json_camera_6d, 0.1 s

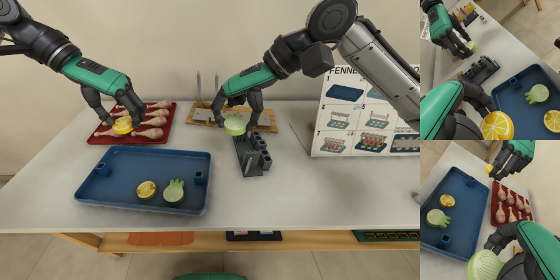R 59 -40 357, 0 71 70, -96 -21 21, 50, tips 15 13 124, 24 77 125, 6 79 126, -10 43 56, -22 41 51. L -203 -44 355, 1 71 71, -100 1 1, 43, tips 15 -16 125, 24 -74 125, 6 -73 125, -10 -41 65, -22 -39 59. Base. Head 0 34. Camera 427, 0 -71 -71
{"right": {"position": [0.059, -0.040, 0.357], "rotation": [-0.291, 0.671, -0.682, -0.957, -0.206, 0.206], "gripper": 0.050, "thumb": [0.015, 0.013, 0.124], "index": [0.024, 0.077, 0.125], "middle": [0.006, 0.079, 0.126], "ring": [-0.010, 0.043, 0.056], "little": [-0.022, 0.041, 0.051]}, "left": {"position": [-0.203, -0.044, 0.355], "rotation": [-0.002, 0.707, -0.707, -1.000, 0.008, 0.010], "gripper": 0.043, "thumb": [0.015, -0.016, 0.125], "index": [0.024, -0.074, 0.125], "middle": [0.006, -0.073, 0.125], "ring": [-0.010, -0.041, 0.065], "little": [-0.022, -0.039, 0.059]}, "base": [0.000, 0.000, 0.000], "head": [0.002, 0.601]}

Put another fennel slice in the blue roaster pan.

{"right": {"position": [0.060, -0.041, 0.358], "rotation": [-0.291, 0.670, -0.683, -0.957, -0.207, 0.205], "gripper": 0.035, "thumb": [0.015, 0.025, 0.123], "index": [0.023, 0.072, 0.125], "middle": [0.006, 0.072, 0.124], "ring": [-0.010, 0.042, 0.056], "little": [-0.021, 0.041, 0.051]}, "left": {"position": [-0.202, -0.045, 0.356], "rotation": [-0.002, 0.707, -0.707, -1.000, 0.007, 0.009], "gripper": 0.039, "thumb": [0.015, -0.019, 0.124], "index": [0.023, -0.072, 0.125], "middle": [0.006, -0.071, 0.125], "ring": [-0.010, -0.041, 0.065], "little": [-0.021, -0.040, 0.059]}, "base": [-0.001, 0.010, 0.000], "head": [-0.001, 0.601]}
